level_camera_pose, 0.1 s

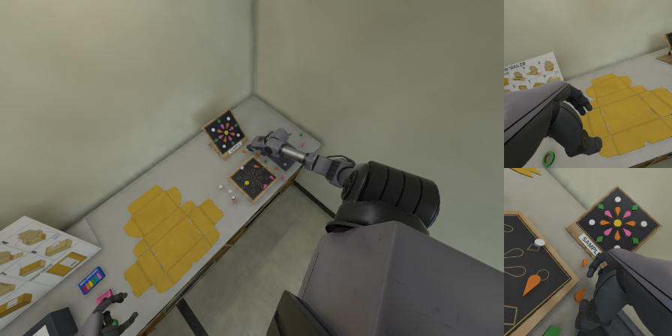R 30 857 507, 0 100 0, -88 0 47, 25, tips 15 19 109, 23 75 109, 5 44 74, -11 40 66, -27 38 59. L -383 647 -166, 23 94 26, 76 -1 -64, 50, tips 15 -14 124, 23 -79 125, 5 -79 125, -11 -41 66, -27 -38 59. Base. Head -60 65. Camera 1660, 0 90 43, 100 0 0
R508714377500600500412500547025t500500500i500500500m500500500r500500500l500500500 L404662208523594526576499436050t500500500i500500500m500500500r500500500l500500500 B500500500 E500500

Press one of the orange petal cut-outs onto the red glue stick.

R507718377500600500412500547010t500511499i499489500l500500499 Li500501500m500499500r500500499
